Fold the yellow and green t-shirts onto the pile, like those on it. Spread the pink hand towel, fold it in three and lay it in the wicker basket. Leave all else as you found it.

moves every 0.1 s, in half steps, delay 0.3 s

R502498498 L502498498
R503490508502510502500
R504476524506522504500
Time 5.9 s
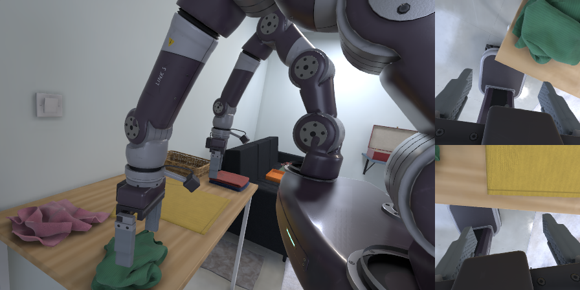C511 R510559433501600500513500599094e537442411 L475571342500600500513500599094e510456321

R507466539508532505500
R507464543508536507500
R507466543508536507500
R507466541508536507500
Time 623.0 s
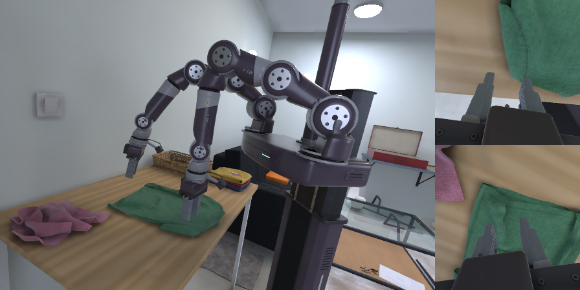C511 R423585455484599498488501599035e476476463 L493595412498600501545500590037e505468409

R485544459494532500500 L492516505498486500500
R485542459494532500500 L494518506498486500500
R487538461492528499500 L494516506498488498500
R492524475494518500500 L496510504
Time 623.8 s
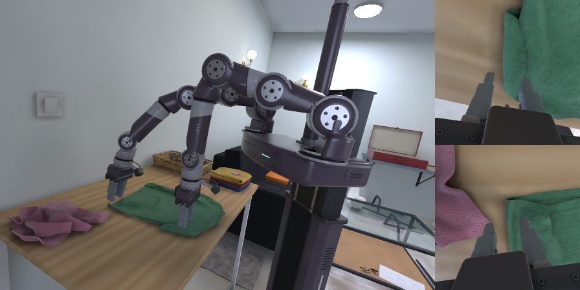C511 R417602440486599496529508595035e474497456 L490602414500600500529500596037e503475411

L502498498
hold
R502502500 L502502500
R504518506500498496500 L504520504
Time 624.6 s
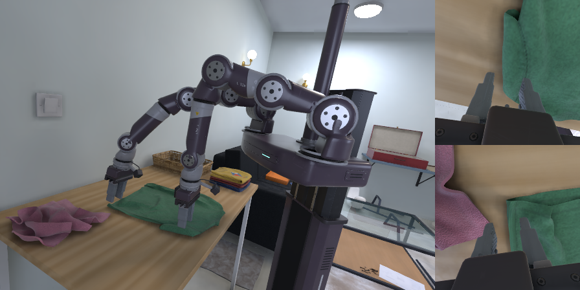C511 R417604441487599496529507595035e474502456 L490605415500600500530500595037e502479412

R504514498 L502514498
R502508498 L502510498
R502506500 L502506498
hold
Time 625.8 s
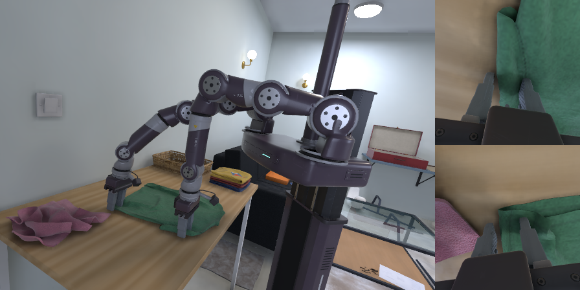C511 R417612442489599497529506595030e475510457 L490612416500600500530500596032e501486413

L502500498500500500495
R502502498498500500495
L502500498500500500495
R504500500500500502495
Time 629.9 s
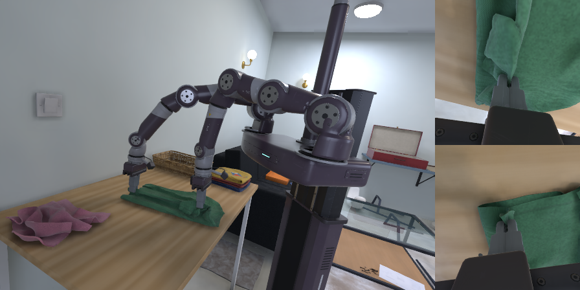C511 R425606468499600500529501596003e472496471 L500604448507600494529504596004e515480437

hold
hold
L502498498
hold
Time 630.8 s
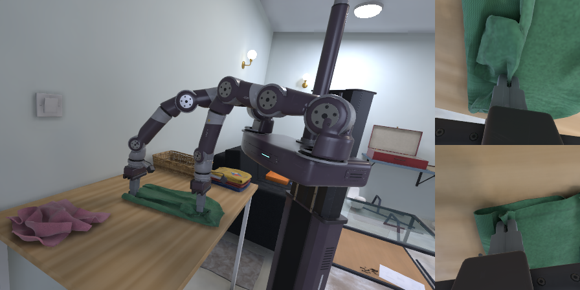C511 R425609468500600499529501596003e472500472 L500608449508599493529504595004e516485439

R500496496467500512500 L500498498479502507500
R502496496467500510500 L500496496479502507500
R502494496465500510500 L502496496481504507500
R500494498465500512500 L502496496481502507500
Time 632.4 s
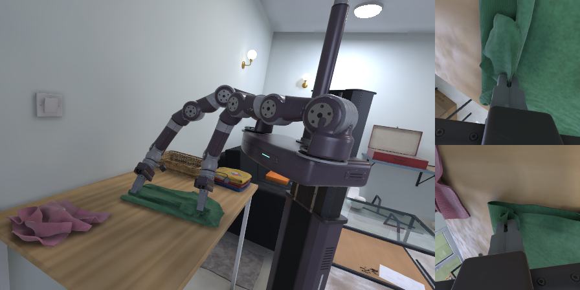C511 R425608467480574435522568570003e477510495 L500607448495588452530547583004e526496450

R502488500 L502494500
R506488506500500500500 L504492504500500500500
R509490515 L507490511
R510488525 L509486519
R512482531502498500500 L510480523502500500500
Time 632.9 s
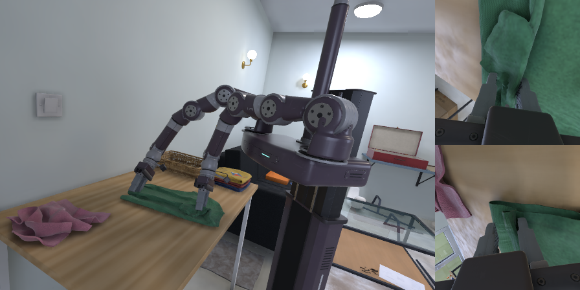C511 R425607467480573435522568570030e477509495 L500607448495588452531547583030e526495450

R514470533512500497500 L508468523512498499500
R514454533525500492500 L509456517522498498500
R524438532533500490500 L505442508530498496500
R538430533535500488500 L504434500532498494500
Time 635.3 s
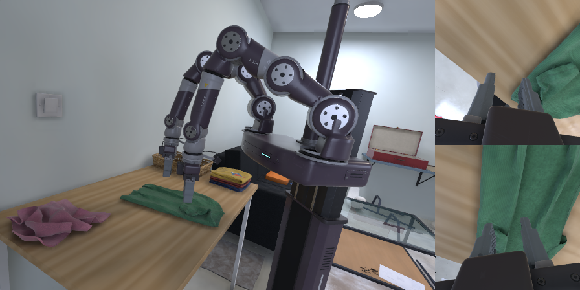C511 R461581466501599487486513598037e487460474 L488581414500600500477500597035e510457408

R553502408502476502500 L461498407498480502500
R553502408502476500500 L461498407498480502500
R551502407502474500500 L460498409498480504500
R549502407502474500500 L460498409498478504500
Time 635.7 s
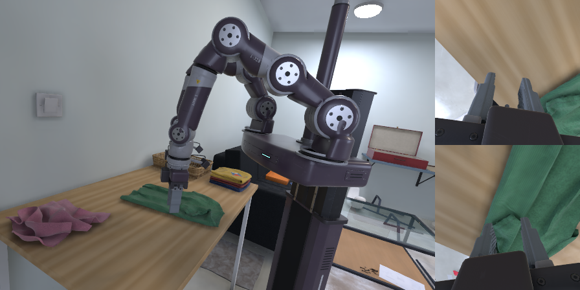C511 R471581450501600494468506595037e491457459 L480580395499600500462500593035e506458394

R549502407502476500500 L460500409496478502500
R551502407502476500500 L460498409496478502500
R551502407502476502500 L460498409498478502500
R551502407502474502500 L460498411498480504500
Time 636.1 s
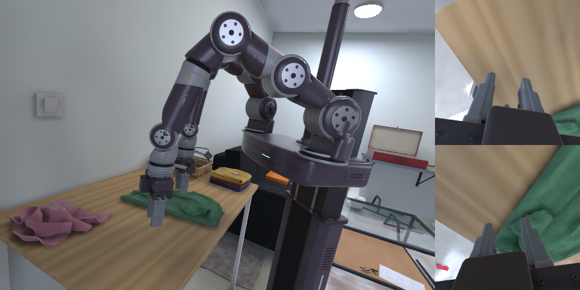C511 R483582429501600498449503586037e500457439 L471580373497600499447500585035e505462378

R548502413502476500500 L462498417498482504500
R530502444500486500500 L476498446498488502500
R511500481
hold
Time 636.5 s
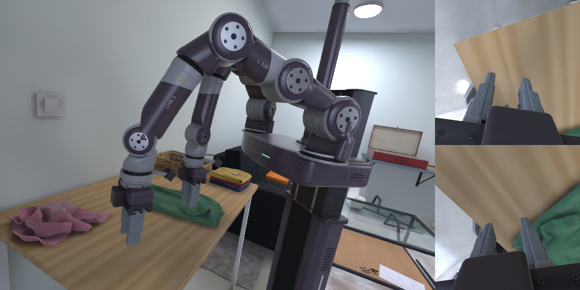C511 R493582410500600500435500576037e510459426 L463581354496600497435500576035e505467367

R500498504
L500498504
hold
hold
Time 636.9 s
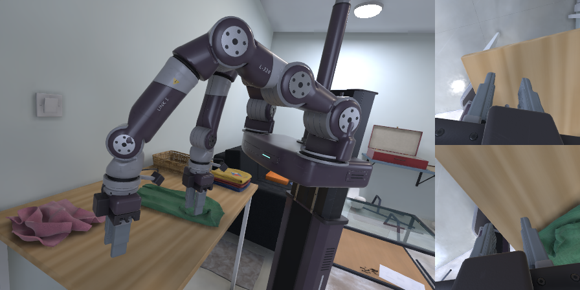C511 R495583405500600500432500573037e511460425 L461581349496600497432500573035e505469365

R500500502
hold
hold
hold
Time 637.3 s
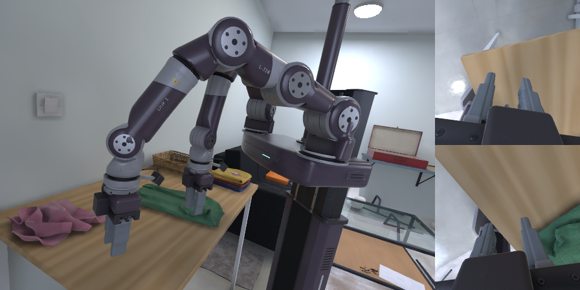C511 R495583405500600500432500573037e511460425 L460581349496600497432500573035e505469365

hold
B500500496
B500500488
B500501478
B500501469
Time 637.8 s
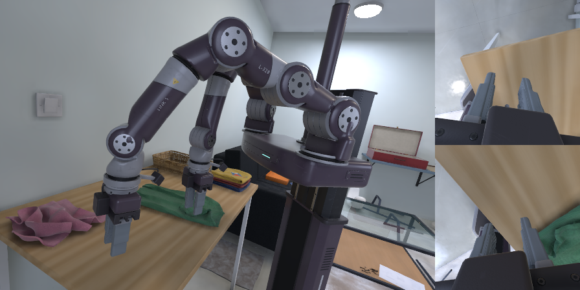C511 R495583405500600500432500573037e511460425 L460581349496600497432500573035e505469366

B500502461
B500502453
B500502446
B500502439
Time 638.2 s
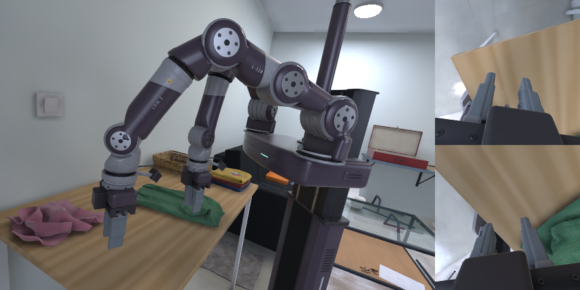C511 R493583410500600500437500578037e510460430 L455581357496600497437500578035e499469372

B500502432
B501503427
B500503422
L506496504 B499502418
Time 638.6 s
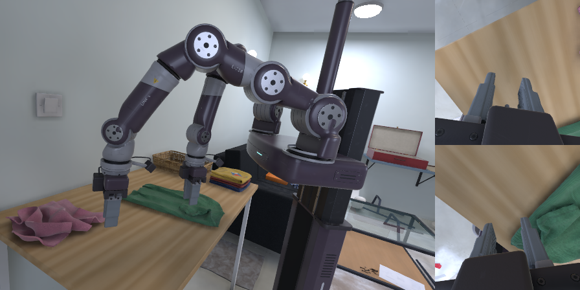C511 R490583424500600500451500587037e510460441 L443581377495600498451500587035e489469385

B499502416
B500503415
B501503415
B501504415
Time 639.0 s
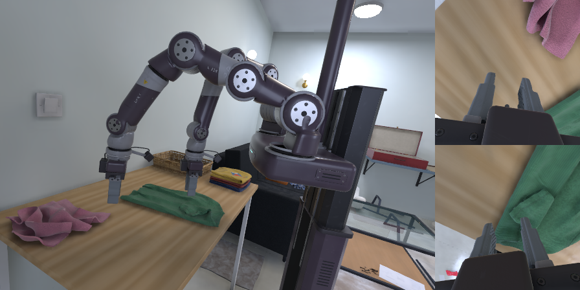C511 R489583440500600500469500595037e512460452 L434581404495600499469500595035e481468401

B501504416
R504498502 B501503418
B501503421
B500503425
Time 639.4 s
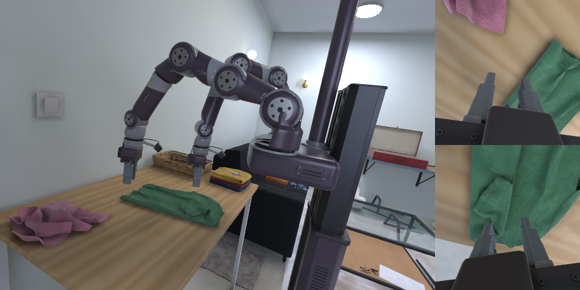C511 R493583463500600500496500600037e519460469 L430581443495600500496500600035e475469430

B500502430
B500502436
B500502443
B500502451
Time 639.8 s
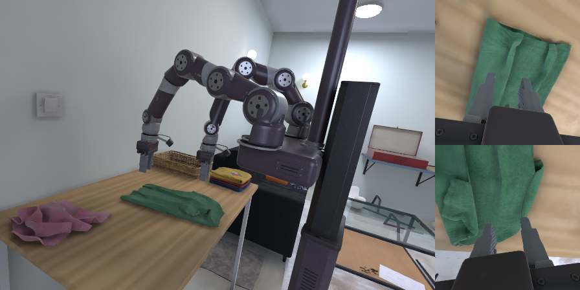C511 R502583480500600500519500598037e528460480 L436581475495600501519500598035e476469451

B500501459
B500501467
B500501475
B500501484
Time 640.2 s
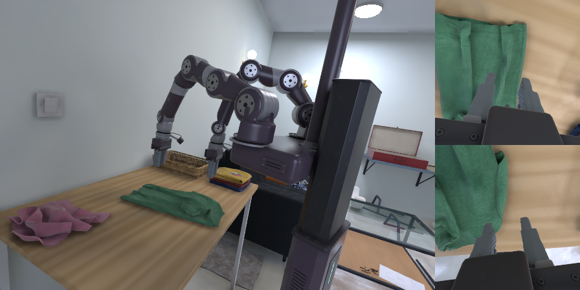C511 R509583490500600500533500595037e533460485 L443581494495600502533500595035e478469463

hold
hold
hold
R493522487500504500500 L484524499502494500500 B500500500
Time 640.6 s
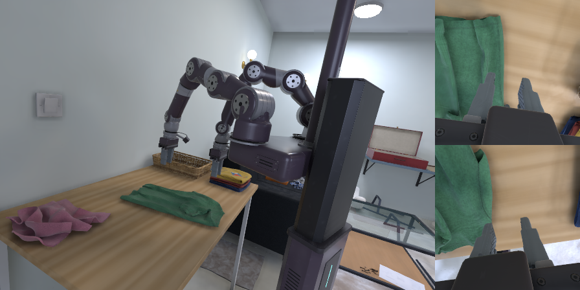C511 R513583495500600500540500592037e537460488 L448581504495600502540500592035e481469470

R484544475500510500500 L466548498504488500500
R480556468500512500500 L454562497504484500500
R478554468500512502500 L452562497504484502500
R480554468500512502500 L456562497506484502500
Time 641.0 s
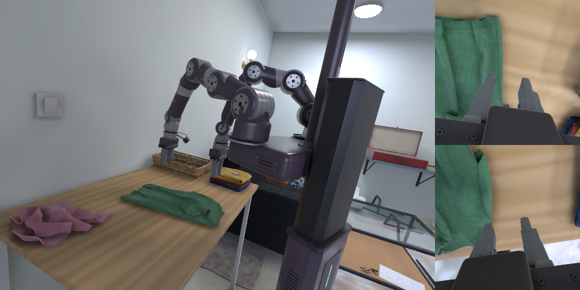C511 R512586493500600500542500591037e535465487 L446584504495600503537499593035e478474470

R482554469500510502500 L460562497506486502500
R489556479500506502500 L474562498504490502500
R497558490 L488560499
R502548498 L498548502
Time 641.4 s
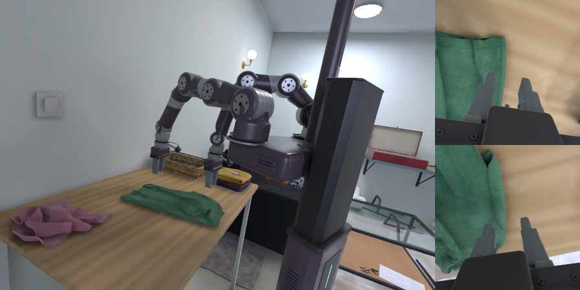C511 R507598487500600500550499587037e530476482 L436597504495600505527497596035e473489469

R502534500 L500536502
R502522500 L502522500
R502514498500500500500 L502514498
R504508498 L502508500
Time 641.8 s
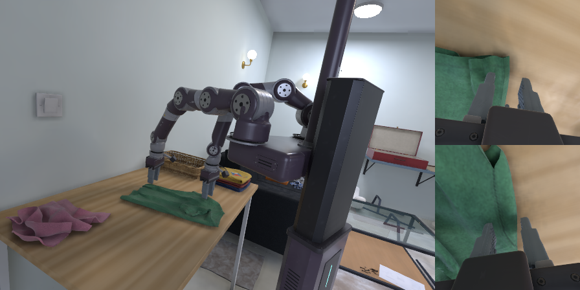C511 R506609485500600500551500586037e528486481 L433609504494600506524496597035e472501468

R502504500 L504506500
L504502500
hold
hold
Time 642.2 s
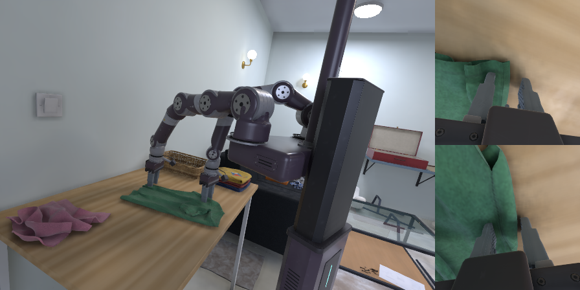C511 R506612485500600500551500586037e528488481 L433612503494600506524496597035e472504468

hold
hold
R504502500 L502500498
L502502498
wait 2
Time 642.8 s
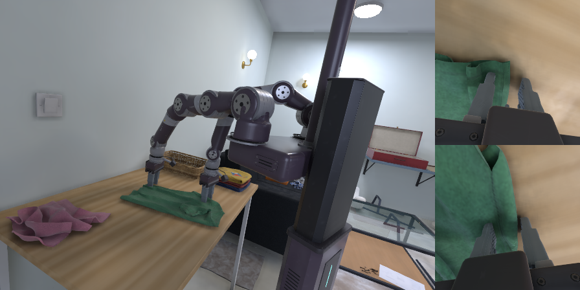C511 R506612485500600500551500586037e528488482 L433612503493600506524496597035e472504468

R502502500500500500495 L502502500500500500495
hold
R504502500500502500495 L502502500500500500495
R504502500500502498495
R504502500500500498500 L502500500500500500495
R504502500500500500495
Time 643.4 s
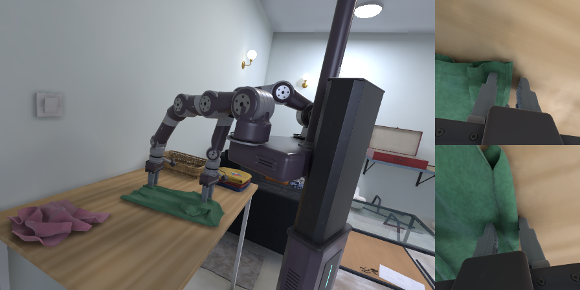C511 R506612485499600500551500586032e528488482 L433613503494600506524496597026e472504468

R504502500500500500500 L502500500502500500495
R504502500500500500495
L502500500500500500495
R506502502502500498495
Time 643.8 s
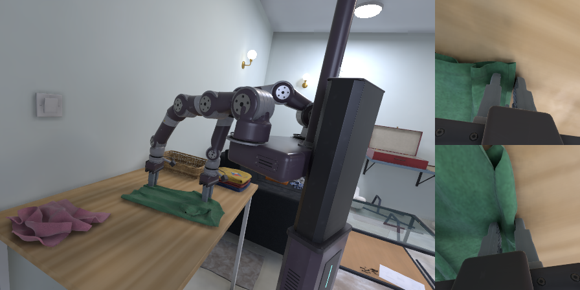C511 R506612485500600500552501586022e528488482 L433613503494600505524496597021e472505468

L504500500500500500497
R504502500500500500496
R504502500500500500500 L502500500502500500497
R506502500500500500497
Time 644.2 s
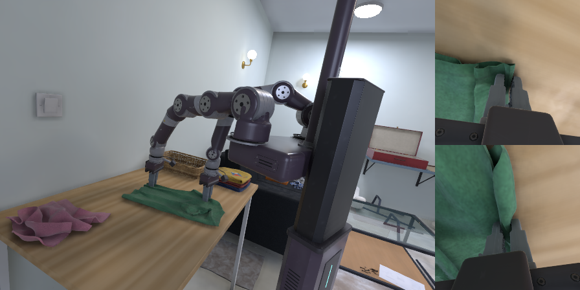C511 R506612485500600500552500586013e528488482 L433613503494600505524496597006e472505468

hold
hold
R504502500
R504502500500500498497
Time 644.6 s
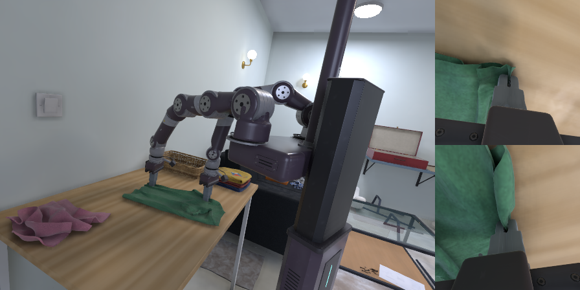C511 R506612485499600500552501586004e528488482 L433613503494600506524496597002e472504468

L502500500500500502500
hold
R504502500500500500504
hold
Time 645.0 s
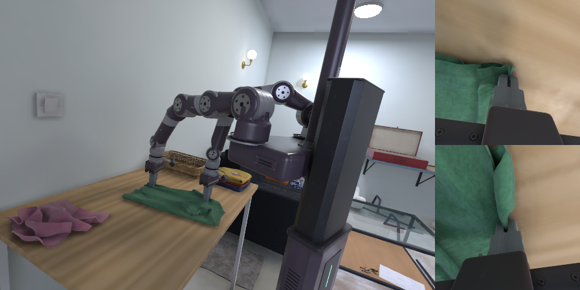C511 R506612485500600500552500586004e528488482 L433613503494600506524496597002e472504468

hold
R504490498500496500500 L506488506500502500500
R504476496500492498500 L507476515500504500500
R501464492500488498500 L507466515500506500500
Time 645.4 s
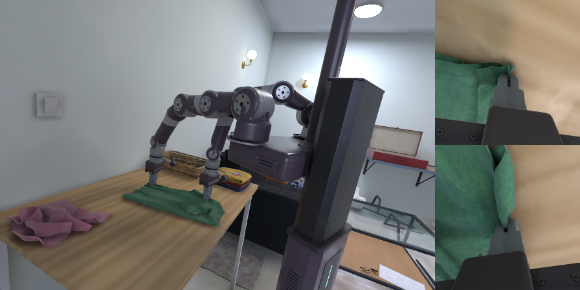C511 R506612485500600500552500586004e528488482 L433613503493600506524496597002e472504468

R499460484500486496500 L505462508500506500500
R496454474500486496500 L502456494500504500500
R492452465500486494500 L497452482500504500500
R489454459498486494500 L492454467
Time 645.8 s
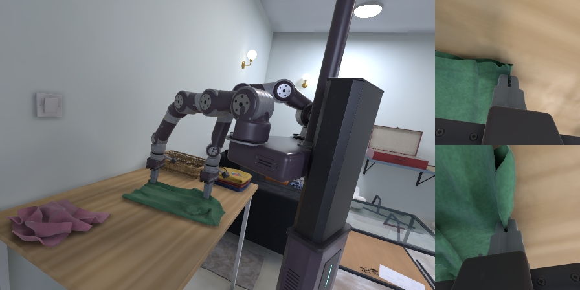C511 R505606483501600500545500589004e528483480 L434607506494600506527496596002e473499469

R489462457498486494500 L491462461
R494476471 L494476473498500502500
R501492490500496500500
R502498500 L504498498
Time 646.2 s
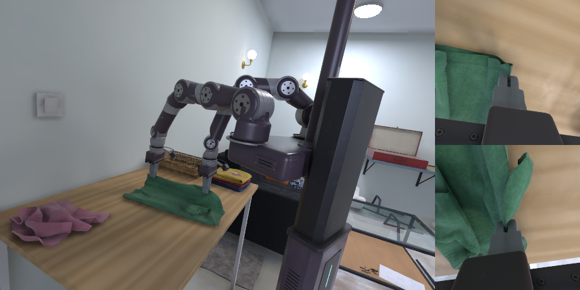C511 R503597475505600500536498593004e529476474 L432598500494600507529495596002e471488467

hold
hold
hold
hold
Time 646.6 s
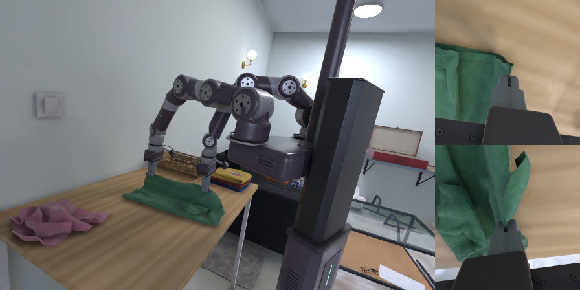C511 R503596474505600500534498594004e529475473 L432597499493600505529497596002e471487466

R504498500 L504498502
L504498504
hold
R504500500
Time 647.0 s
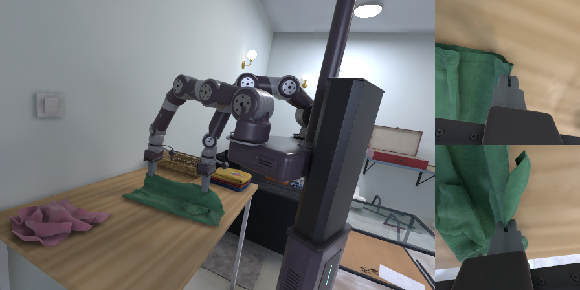C511 R503596474505600500534498594004e529475473 L432597499493600506529497596002e471487466

hold
hold
hold
hold
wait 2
